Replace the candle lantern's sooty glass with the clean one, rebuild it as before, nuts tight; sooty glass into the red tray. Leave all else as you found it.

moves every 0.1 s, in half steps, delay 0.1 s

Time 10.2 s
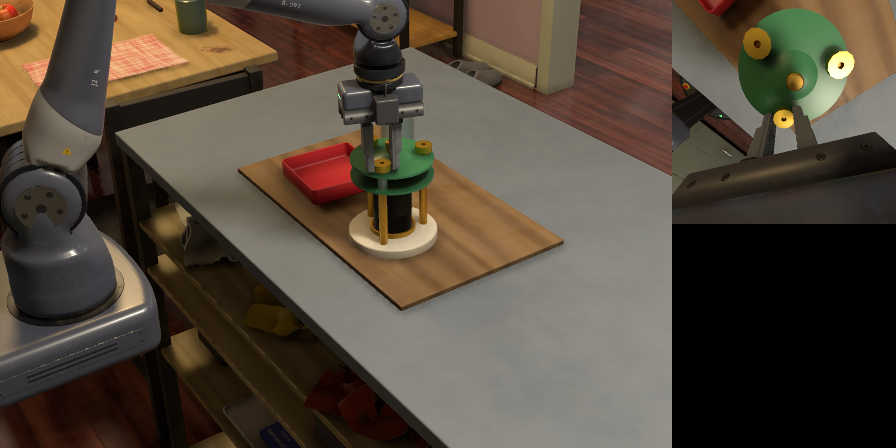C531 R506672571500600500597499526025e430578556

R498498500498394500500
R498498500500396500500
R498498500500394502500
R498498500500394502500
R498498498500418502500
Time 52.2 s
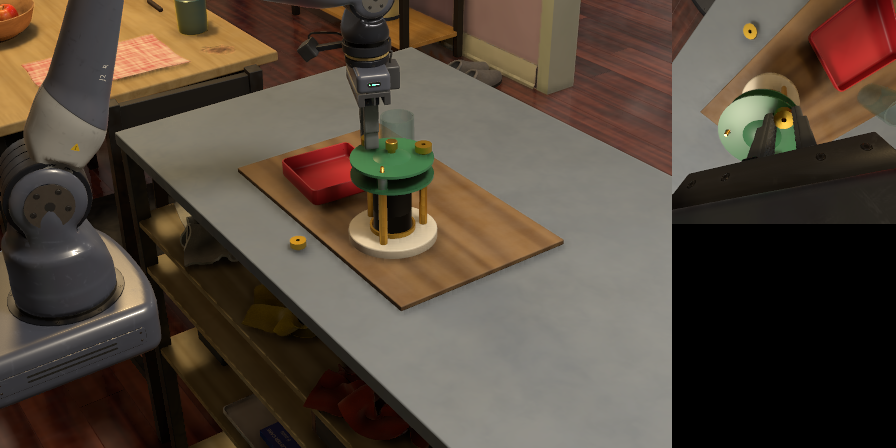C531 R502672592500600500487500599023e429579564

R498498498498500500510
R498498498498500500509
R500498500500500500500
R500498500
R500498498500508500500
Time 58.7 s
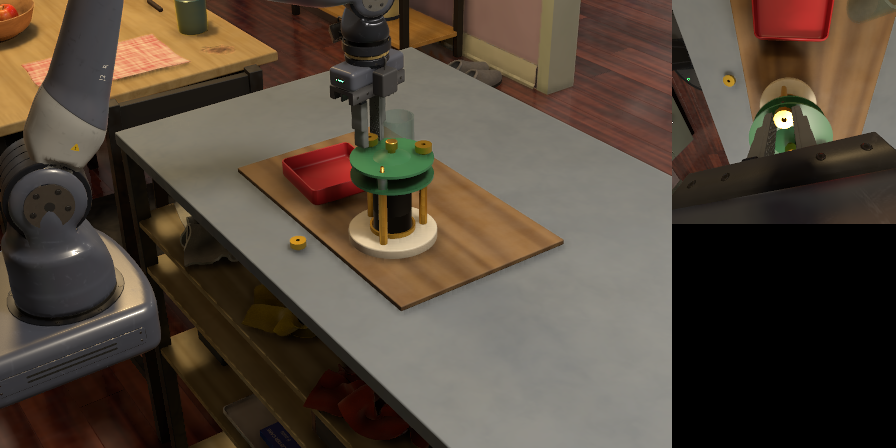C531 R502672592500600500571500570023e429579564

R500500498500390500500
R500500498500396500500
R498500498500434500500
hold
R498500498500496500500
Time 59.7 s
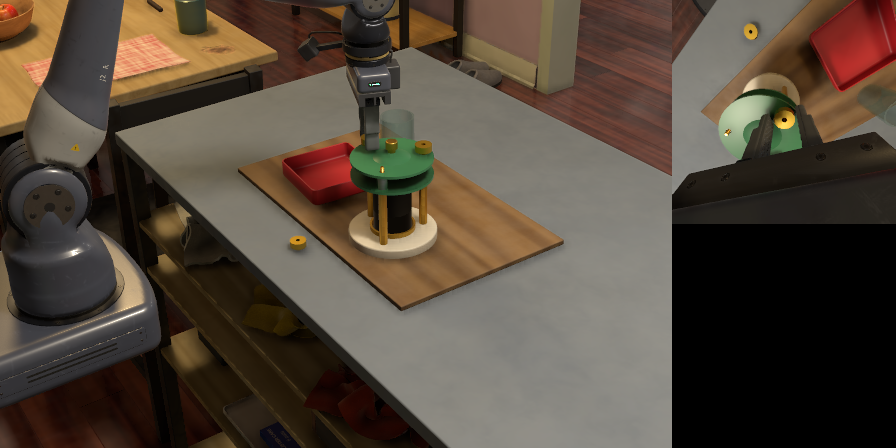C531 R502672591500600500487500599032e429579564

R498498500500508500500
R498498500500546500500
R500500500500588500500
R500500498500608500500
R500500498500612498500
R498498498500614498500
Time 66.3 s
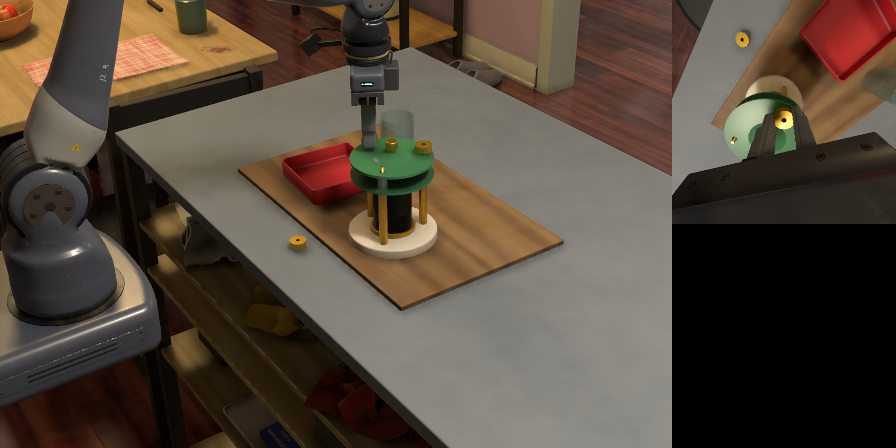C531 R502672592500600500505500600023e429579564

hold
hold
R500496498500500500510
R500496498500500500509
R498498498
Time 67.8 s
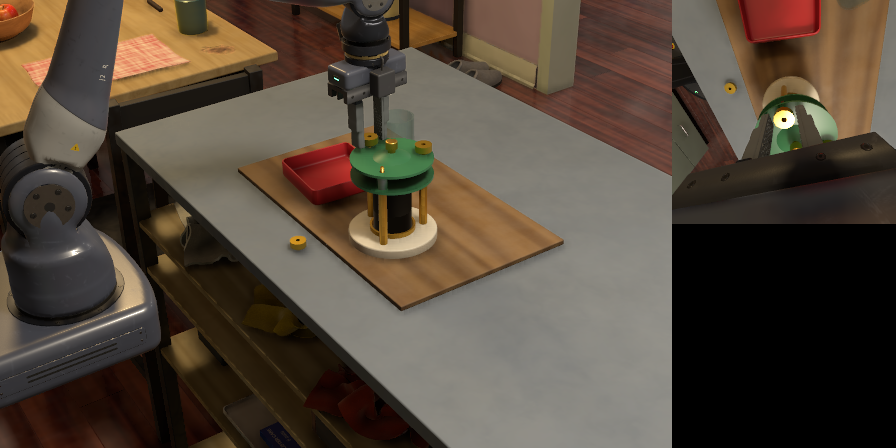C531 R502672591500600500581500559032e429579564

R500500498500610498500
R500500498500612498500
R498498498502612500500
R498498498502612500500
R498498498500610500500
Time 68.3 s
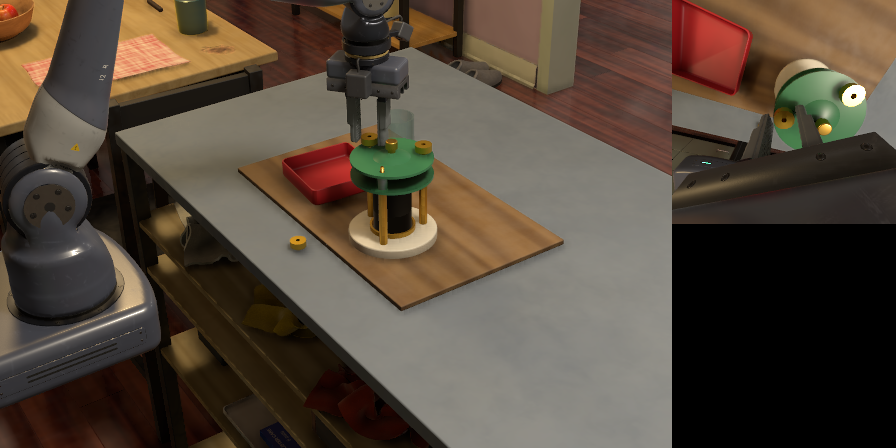C531 R502672592500600500586500450032e429579564

R500498500500612500500
R500500500500612498500
R500500498500612498500
R498498498500612500500
R500498498502612500500
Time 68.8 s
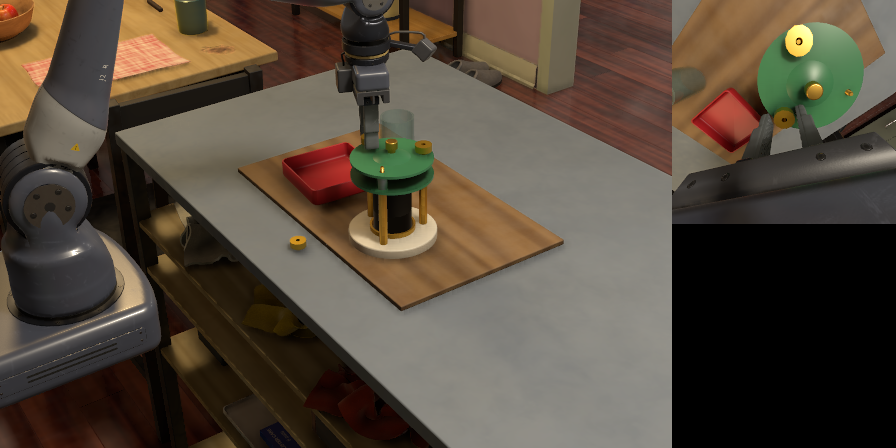C531 R502672592500600500510500401032e429579564

R500500498502612498500
R498500498500610498500
R498498500500612500500
R500498500500612500500
R500500498500612500500
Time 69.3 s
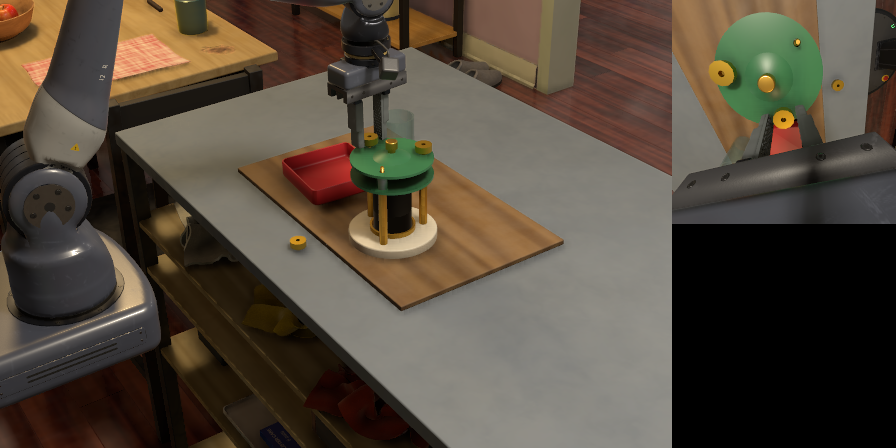C531 R502672591500600500419500441032e429579564

R498500498500612498500
R498498498502612498500
R500498500502604498500
R500498498500566500500
hold
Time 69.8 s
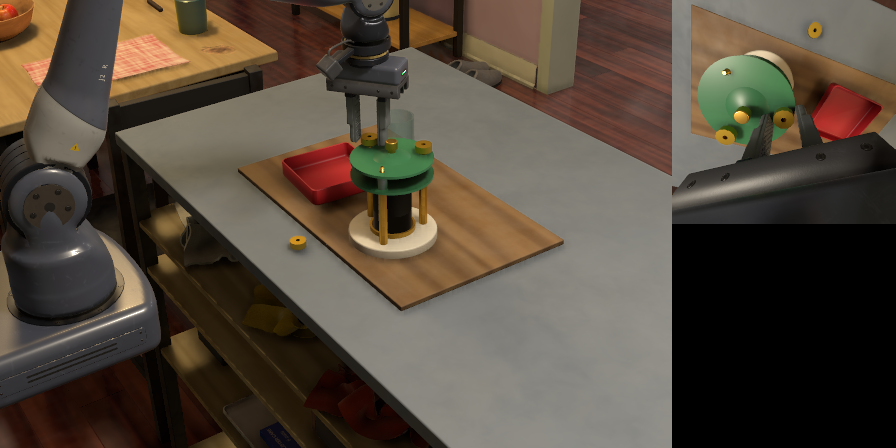C531 R502672592500600500413500548032e429579564

hold
hold
R500500500500500500468
hold
R498500498
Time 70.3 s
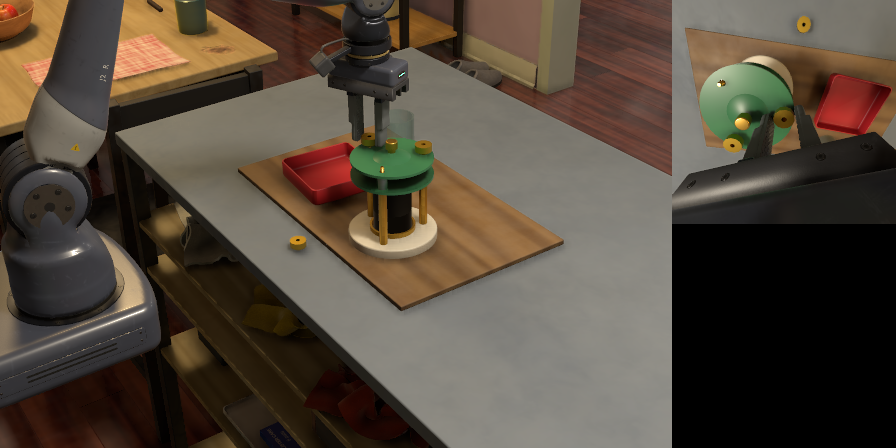C531 R502672592500600500418500557025e429579564

hold
R498498498500474500500
R498498498500430500500
R498500498500400500500
R498500498500390500500
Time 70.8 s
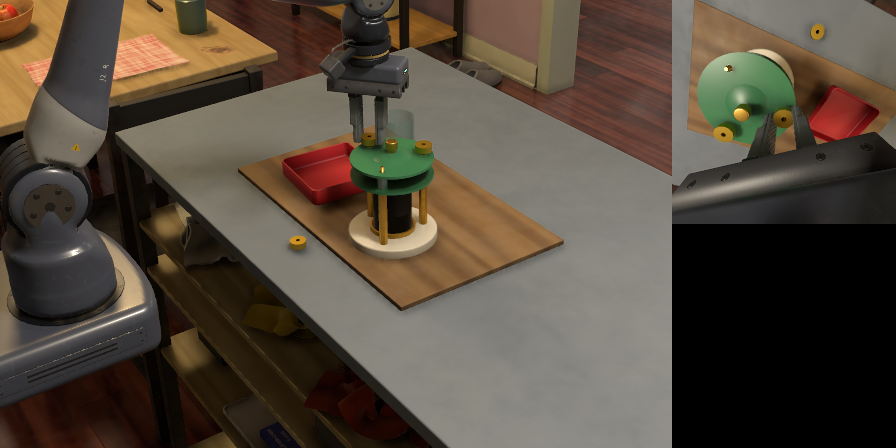C531 R502672592500600500407500536023e429579564

R498500498500388502500
R500500498500388502500
R500500498500388500500
R500500498500388500500
R500500498498388502500
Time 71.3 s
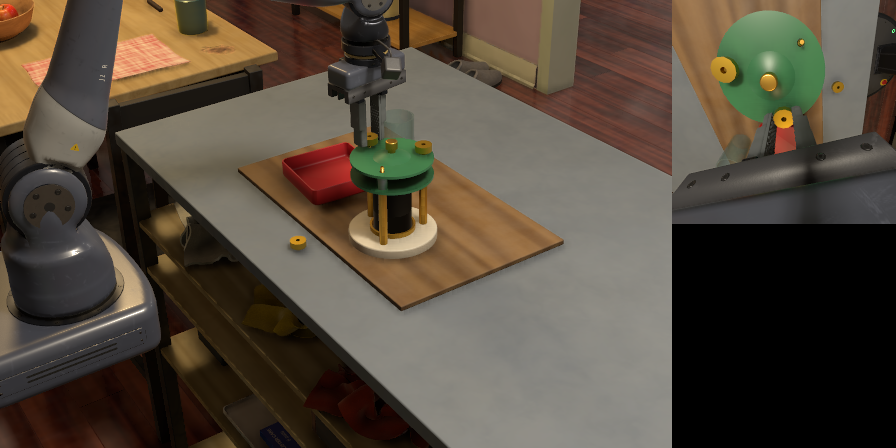C531 R502672592500600500429500430023e429579564

R500500498498388502500
R500500498500388500500
R500500498500388500500
R500500498498388500500
R500500500500388500500
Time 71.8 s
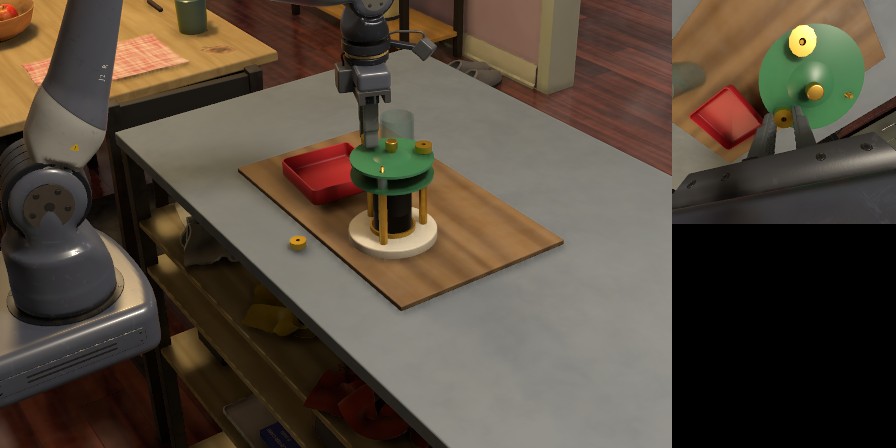C531 R502671591500600500525500403023e429579564

R500500500498388500500
R500500500498388500500
R500500500500388500500
R500500500500388500500
R500500500500388500500
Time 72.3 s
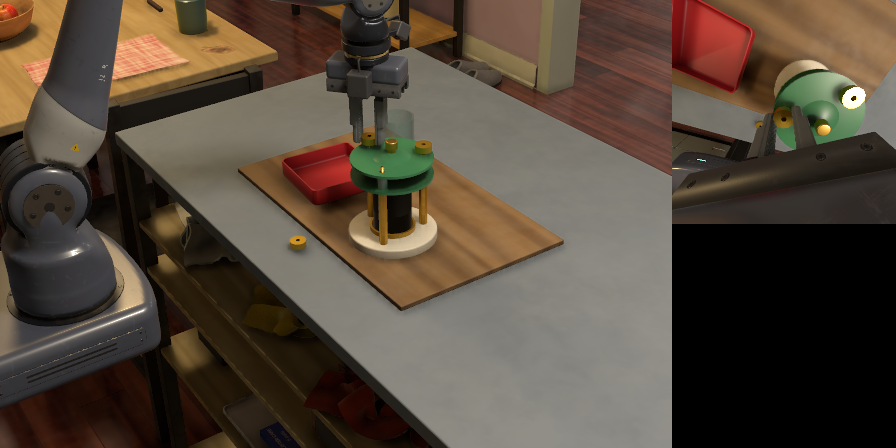C531 R502671591500600500596500473023e429579564

R498500500500388500500
R498500500498388500500
R498500500498388502500
R498500500500388502500
R498500500500388502500
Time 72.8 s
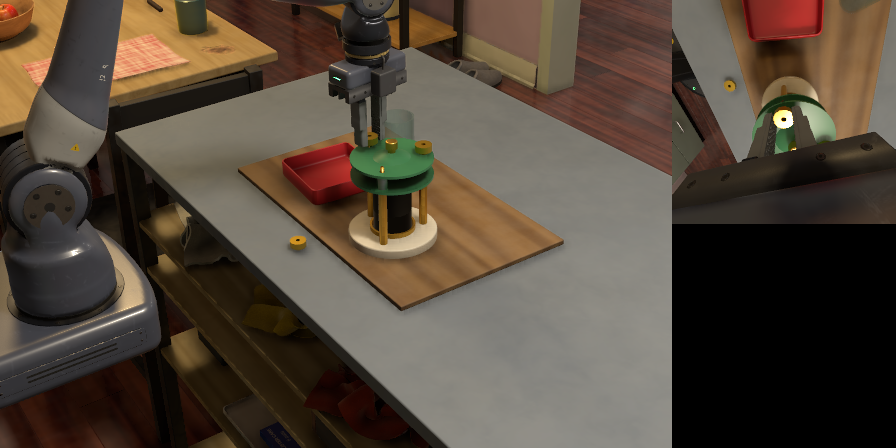C531 R502671591500600500578500562023e429579564

R498500500500390500500
R498500500500388502500
R498500498500412502500
R498500498500458500500
hold
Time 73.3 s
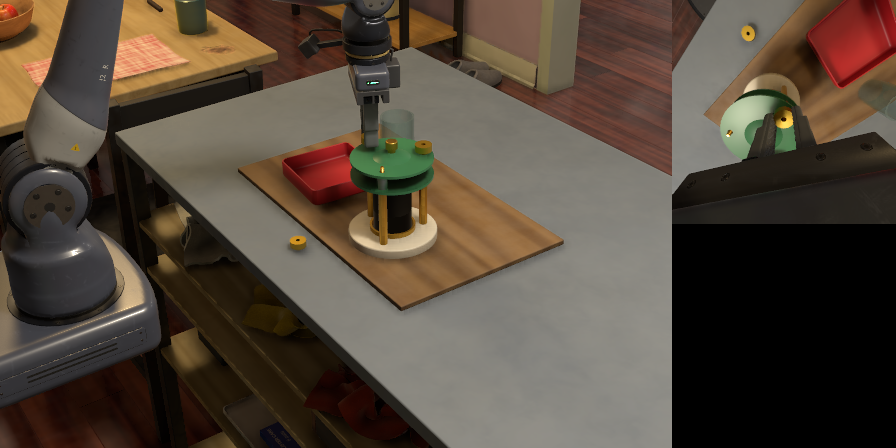C531 R502671592500600500489500599023e429579564

hold
R498500498500500500510
R498500498500500500509
hold
hold
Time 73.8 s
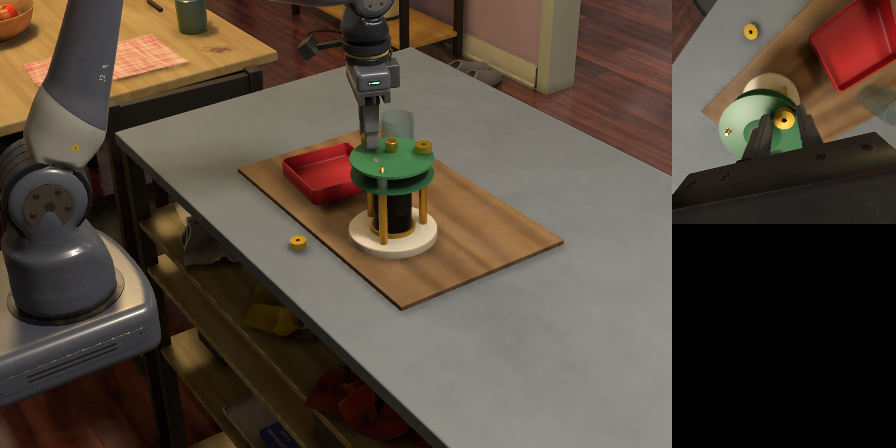C531 R502672591500600500487500599032e429579564

R500498500500508500500
R500498500500546500500
R498500498500588500500
R498500498500608500500
R500500498500612498500
R500498498500612498500
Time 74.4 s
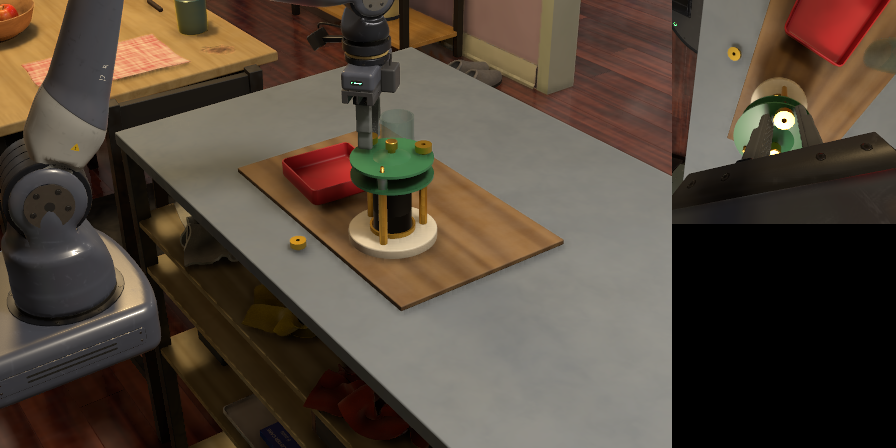C531 R502672592500600500541500591032e429579564

R498498498500612500500
R498498498500612500500
R500500500500612500500
R500500500500612498500
R500500498500612498500
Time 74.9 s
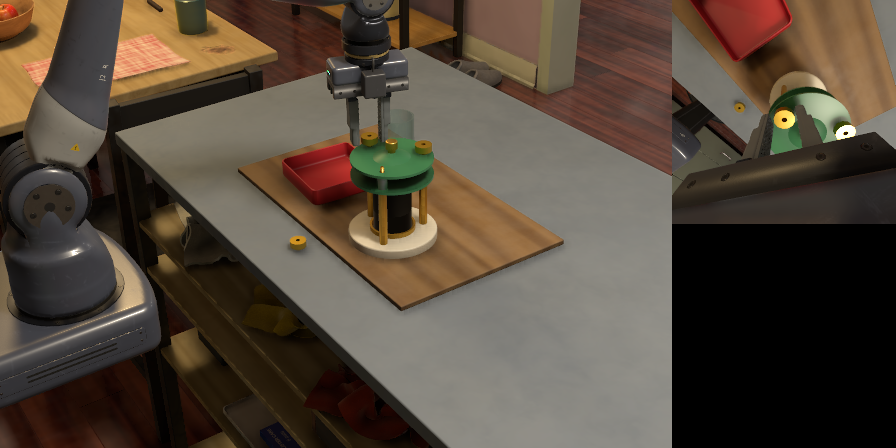C531 R502672592500600500599500511032e429579564

R498498498502612500500
R498498498502612500500
R500498498500612500500
R500500500500612500500
R500500500500612498500
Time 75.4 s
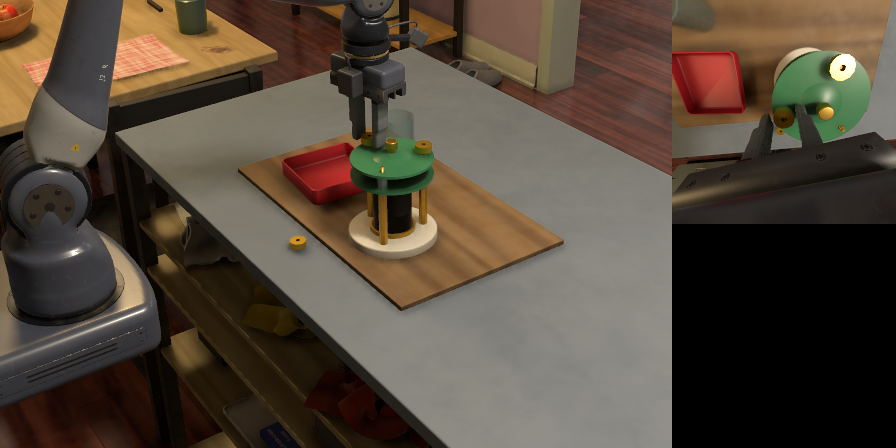C531 R502671591500600500559500419032e429579564

R498500498500610498500
R498498498500610500500
R500498498502614500500
R500500498502612498500
R498500498500612498500
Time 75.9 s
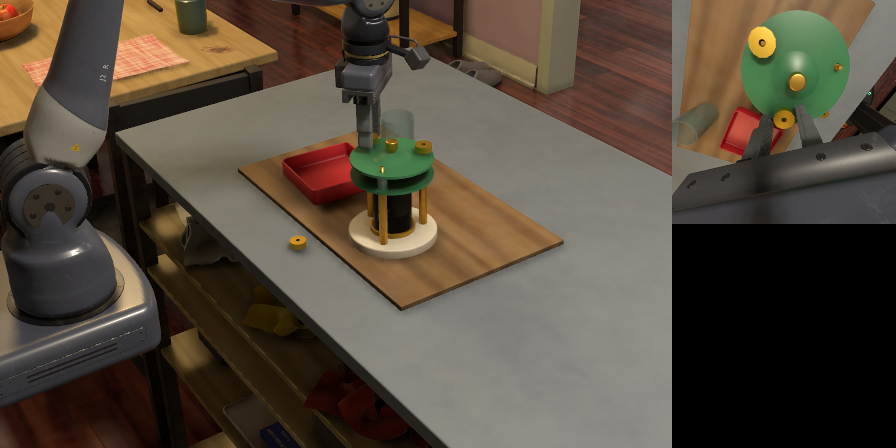C531 R502672592500600500459500409032e429579564

R498498500500612500500
R500498500500612500500
R500498498500612500500
R500500498500612498500
R498500498502612498500
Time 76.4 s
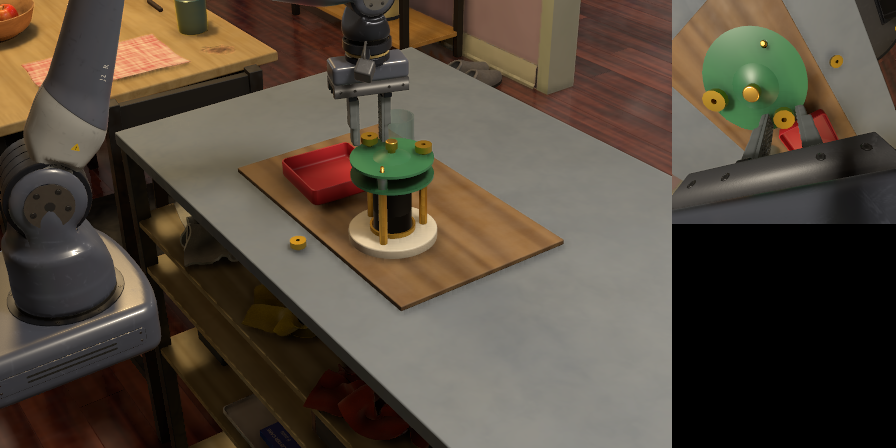C531 R502672592500600500402500479032e430579564

R498498498502604498500
R500498498500564500500
R500500500500522500500
R500500500500504500500
R498498498
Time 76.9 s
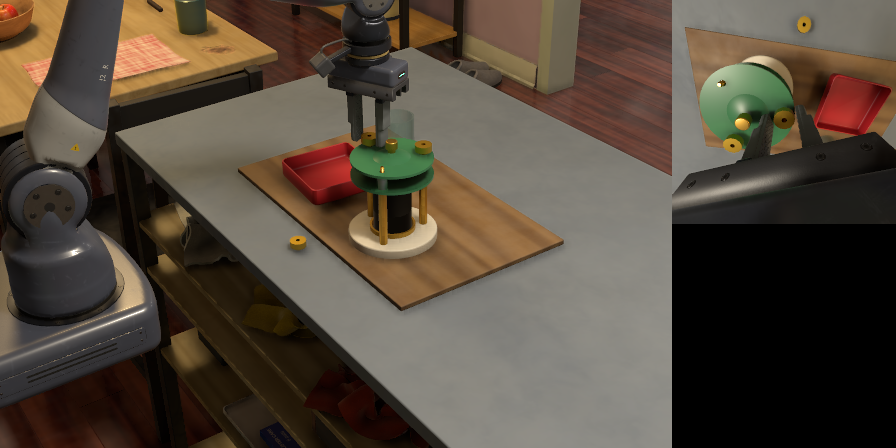C531 R502672591500600500418500557032e429579564

R498498498500500500468
hold
hold
hold
R500500500500492500500
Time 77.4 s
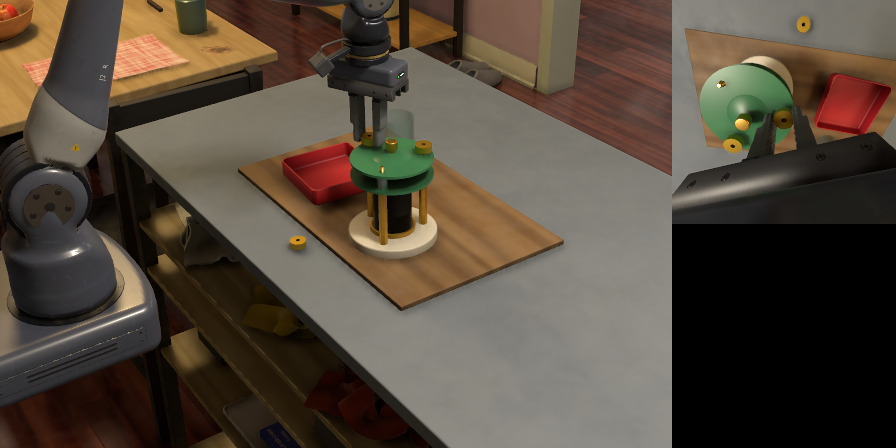C531 R502672591500600500418500557023e429579564

R500498500500456500500
R500498500500416500500
R500498498500396500500
R498498498500394500500
R498498500500394502500
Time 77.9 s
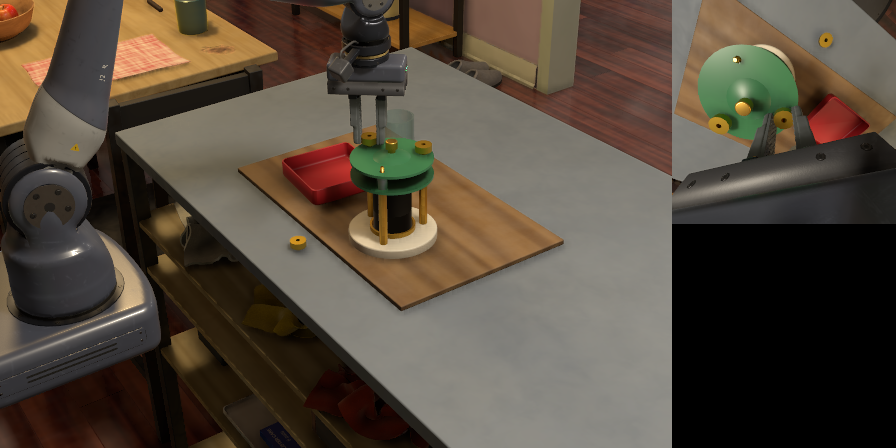C531 R502672591500600500400500509023e429579564

R498498500500394502500
R498496500500394500500
R498496498500394500500
R498496498498394502500
R498496498498394500500
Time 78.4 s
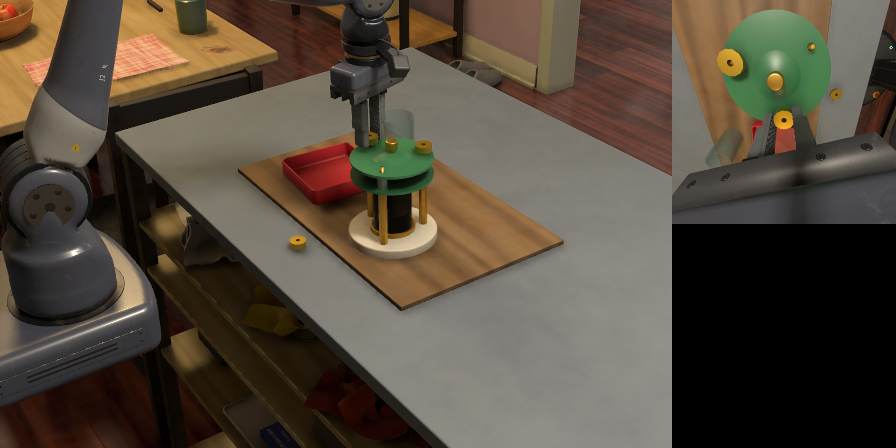C531 R502671591500600500438501421023e429579564

R498496498500394500500
R498496498500394502500
R498494498498394500500
R498494498498396500500
R498494498498394500500
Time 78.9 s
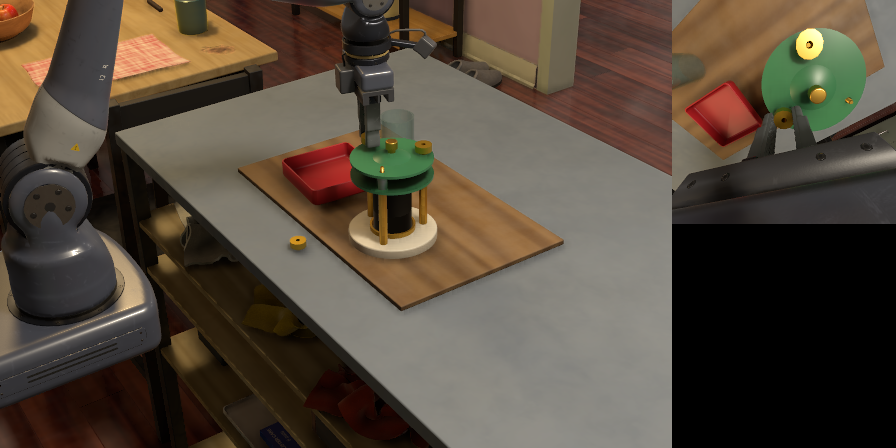C531 R502671592500600500532500405023e429579564

R498494498500392500500
R498494498500394502500
R498494498498394500500
R498492498498394500500
R498492498500392500500
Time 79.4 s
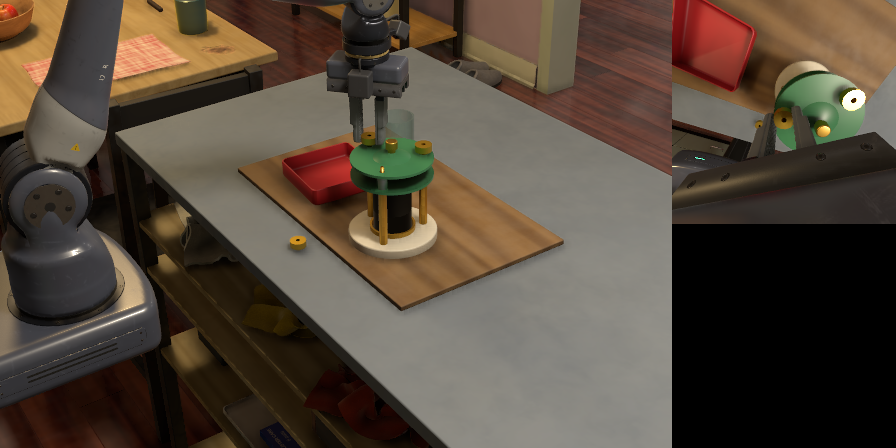C531 R502671592500600500597500475023e429579564

R498492498500394500500
R500492498500402500500
R498492498500438500500
R498500498500476500500
hold
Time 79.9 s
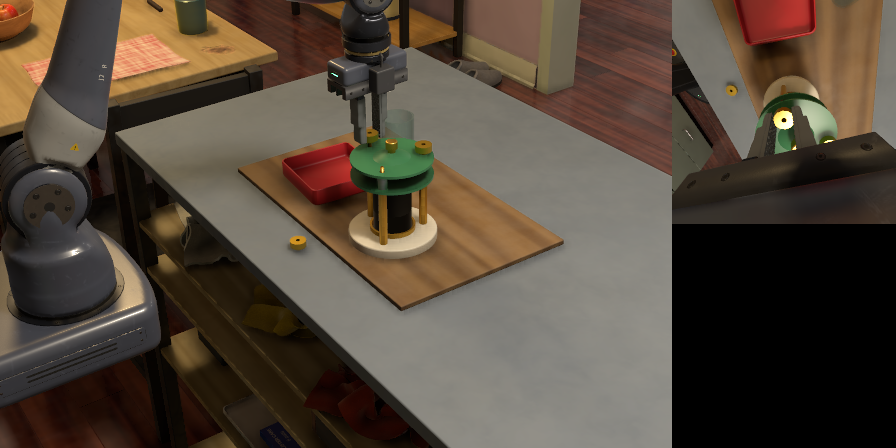C531 R502670592500600500584500555023e429579563

hold
R500480498
R496464499500504500500
R484470498500514500500
R471486498500524500500
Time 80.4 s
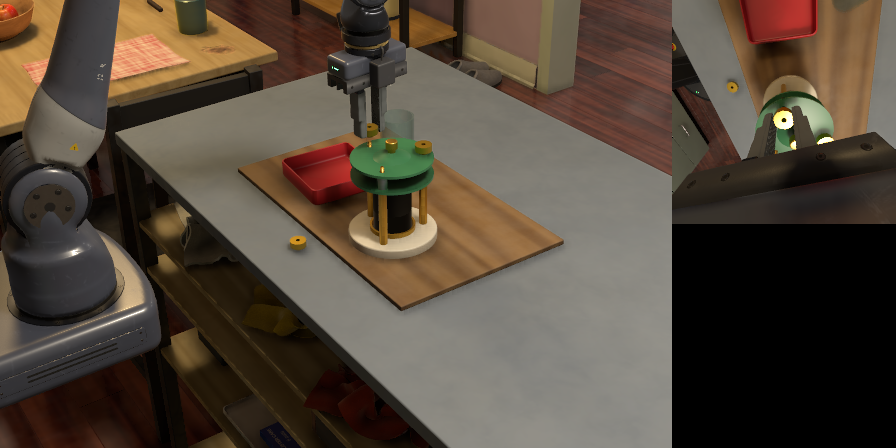C531 R502668592500600500581500559023e427578563

R465502497500532500500
R463514497500536500500
R463520497500536502500
R463520497500536502500
R463522497500536500500
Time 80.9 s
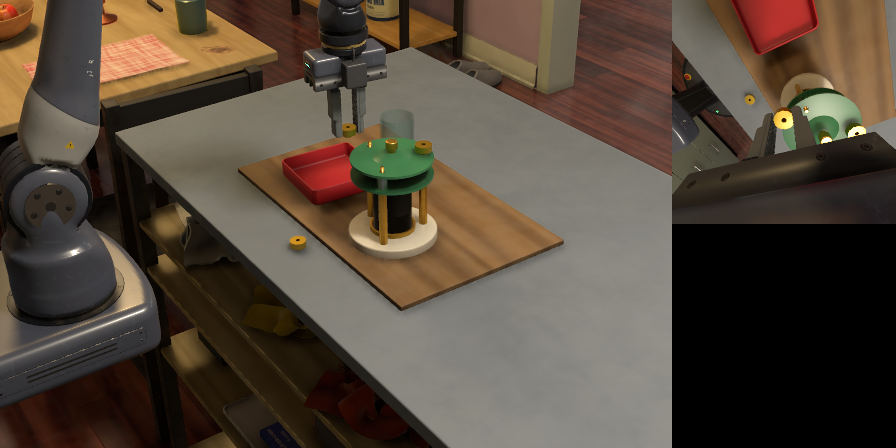C531 R493668591500600500595500532023e421576562

R465522497500536500500
R465524497500536500500
R467526499500536500500
R467526499500536500500
R469528497500536500500
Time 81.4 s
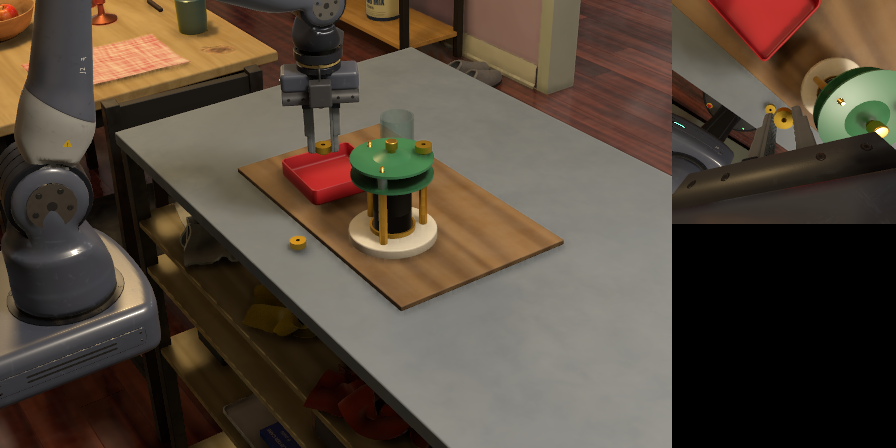C531 R484675591500600500600500498023e417574561

R469528497500536500500
R471528498500536500500
R471530498500536500500
R473532498500536500500
R475532498500536500500
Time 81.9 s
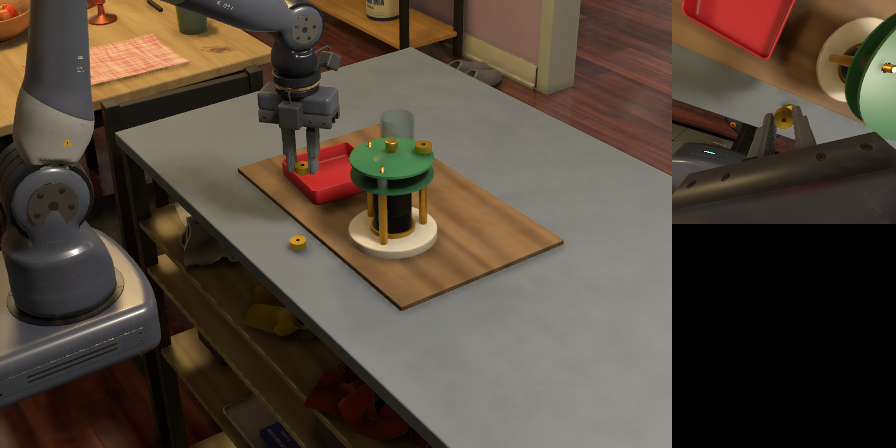C531 R476683590500600500593500464023e415574561

R477534497502536500500
R480534499502534500500
R482536499500536500500
R482538499500536500500
R486540498500536500500
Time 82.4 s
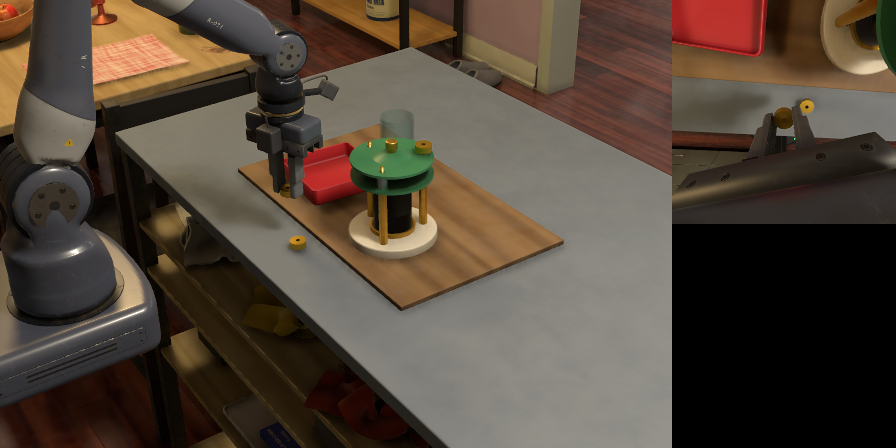C531 R470692590500600500576500435023e417574562

R490540500500536500500
R492540499500534500500
R494538499500528500500
R498538498500522500500
R500530498500512500500
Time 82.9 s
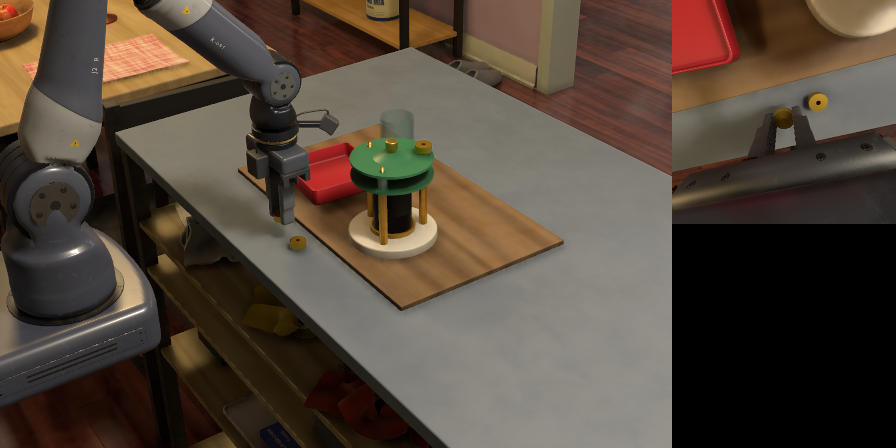C531 R467702590500600500554500416023e423577566

R500520498
R498510498
hold
R500498500
hold
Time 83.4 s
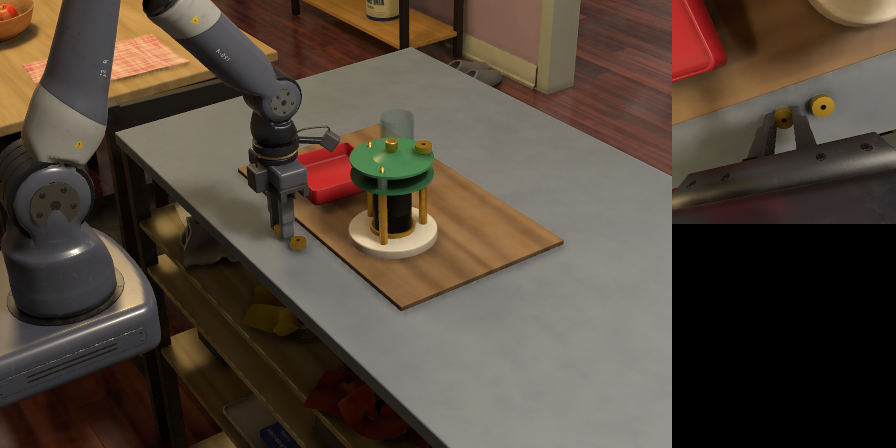C531 R467709590499600500547500412023e426579568

hold
hold
R500500498500500498513
hold
hold
hold
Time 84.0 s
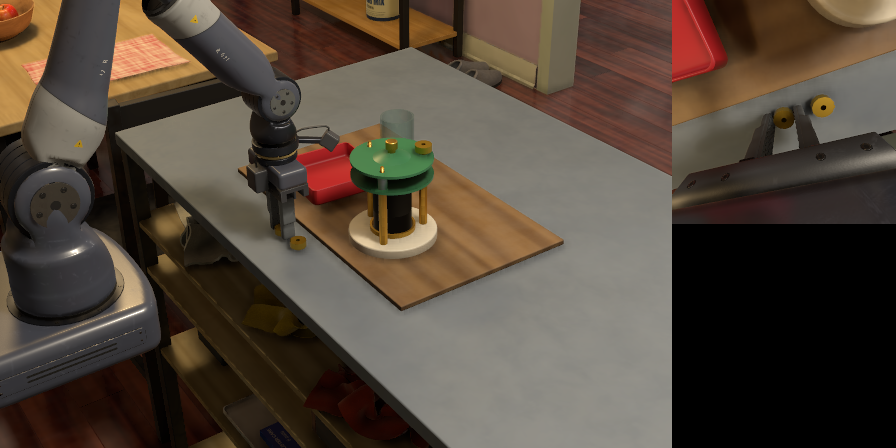C531 R467709590500600499547499412032e426579568

R500486500
R500462500502502500500
R500448498502510500500
R502448498500524500500
R506450499500536502500
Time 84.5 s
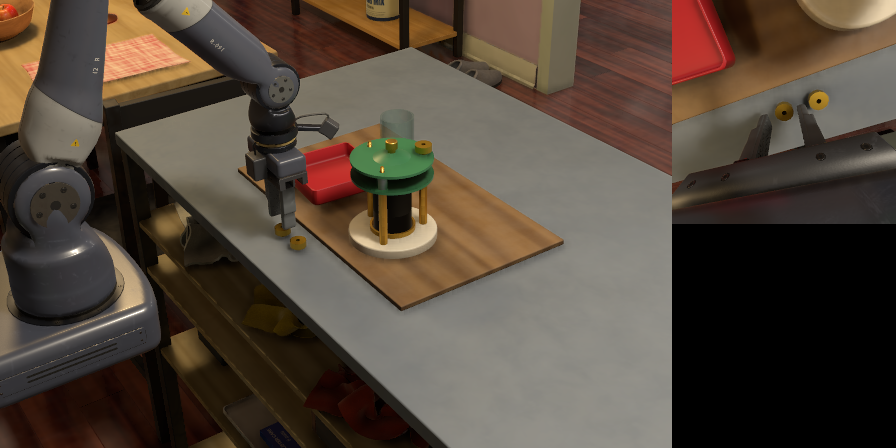C531 R467702590501600500545500410036e421576565

R510452499500538502500
R514454496500538500500
R516454496500538500500
R520456497500538500500
R524458496500538500500
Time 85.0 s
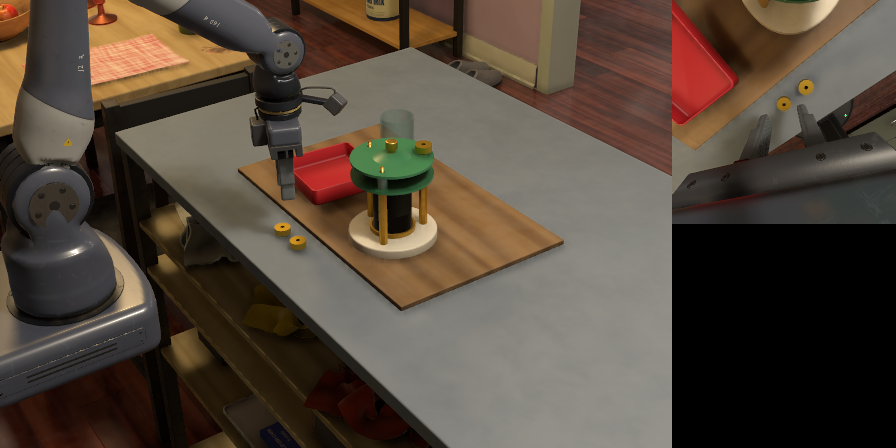C531 R470689590500600500511500401036e414573561

R528462496500538500500
R530464496500536500500
R532464495500536500500
R536466495500538500500
R538470494500538500500
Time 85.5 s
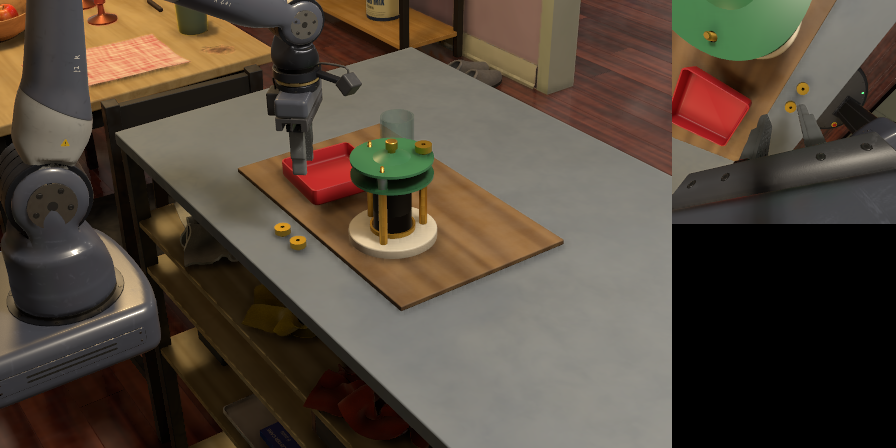C531 R478679589500600500476500403036e414573559

R538472496500538500500
R538472496500536498500
R540474494500536498500
R542476494500538500500
R544480493500538500500
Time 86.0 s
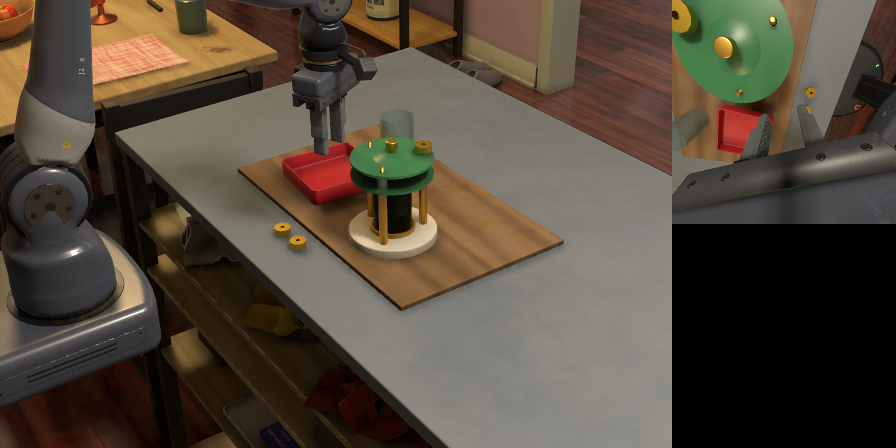C531 R488671588500600500444500417036e418574560

R544480493500538500500
R544482493500538500500
R544482495500538500500
R545484493500538498500
R545488493500536498500
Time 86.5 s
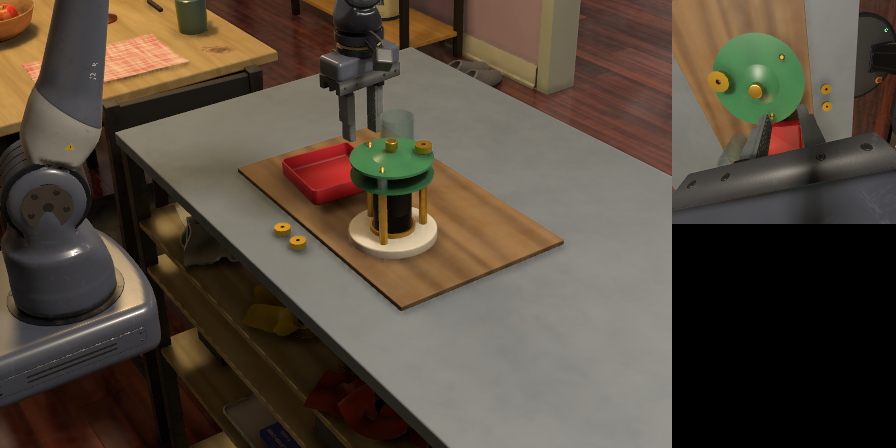C531 R500666587499600500418500443036e426577561

R545488493500536500500
R546490495500538500500
R546492495500538498500
R545496493500538498500
R547502493500538500500
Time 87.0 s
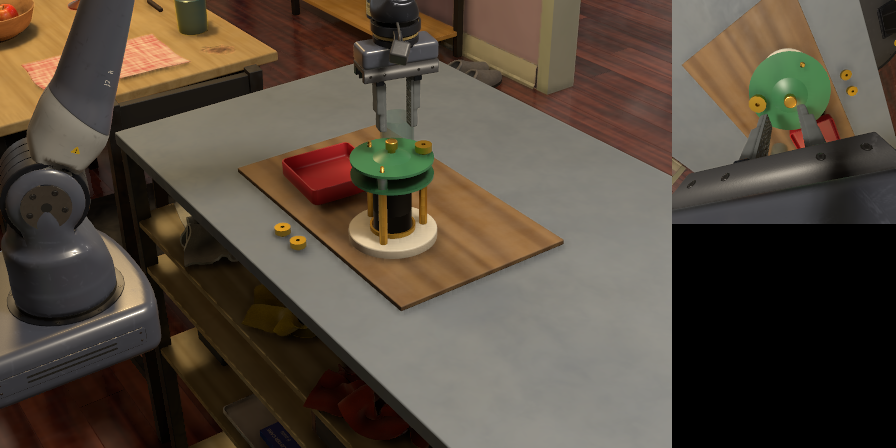C531 R512663585500600500404500471036e435582562

R538510494500530500500
R522520497500520500500
R508518499500510498500
R500508498
hold
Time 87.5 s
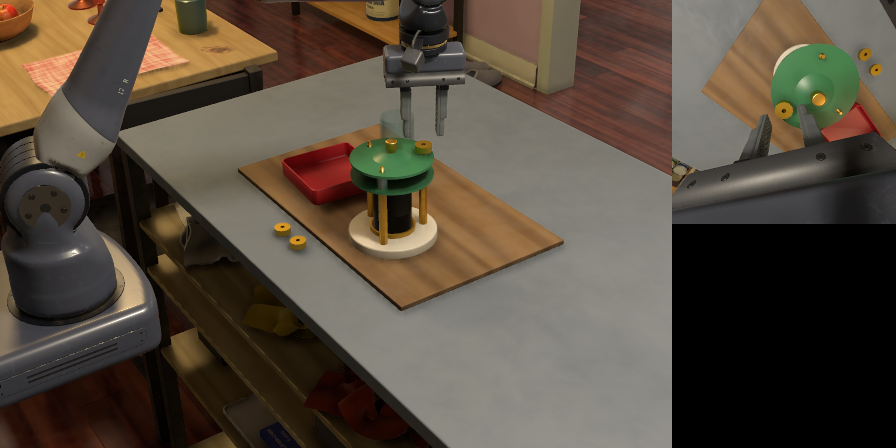C531 R522666584499600500400499498036e442587563

R498498498
hold
R498506500
R500520500
R500528500
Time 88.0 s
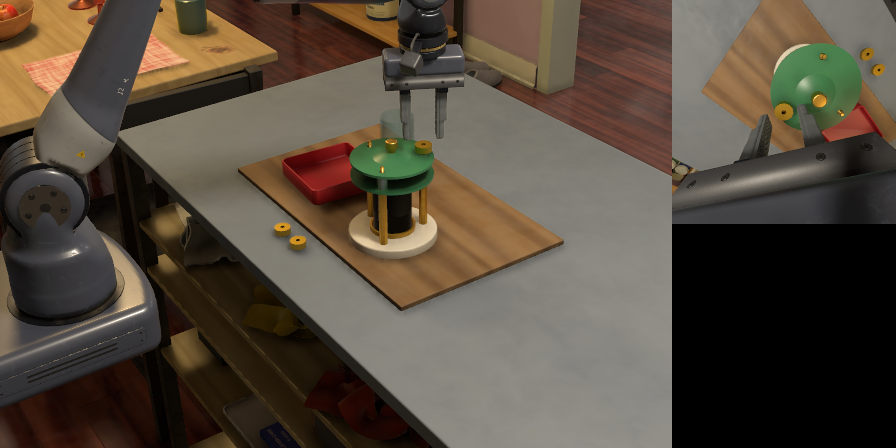C531 R521667584500600500400500498036e442587563

R498524498
R498514498
hold
hold
hold
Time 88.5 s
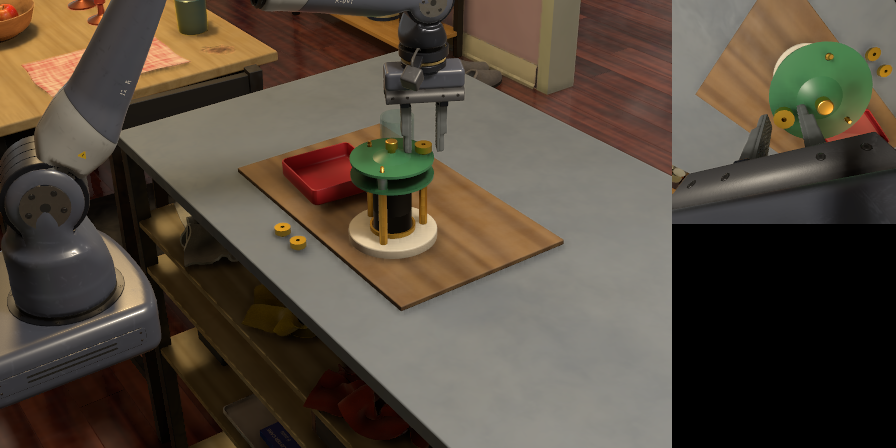C531 R522672584500600500400500498036e444588563

hold
R498498498500500502464
hold
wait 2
R498500500502494498500
R498500500502458500500
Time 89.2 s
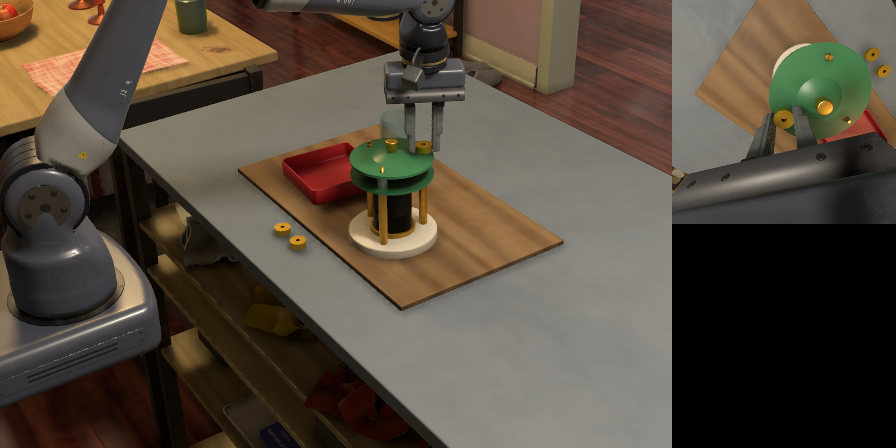C531 R522672584499600500400499498025e444588563

R498500500500418500500
R498498498500398500500
R498498498500394500500
R500498498500394500500
R500498498500396500500
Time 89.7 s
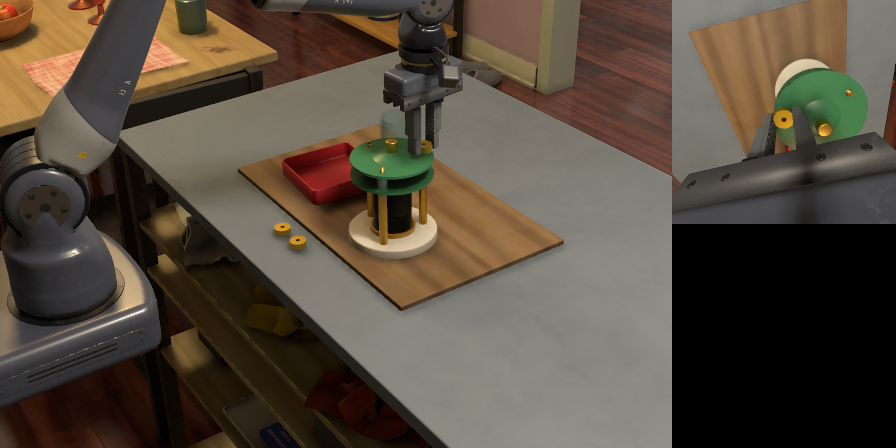C531 R521672584500600500425500434023e444588563

R500498498498394500500
R500498498498396500500
R500498498498396502500
R500498498498394502500
R500498500500394500500
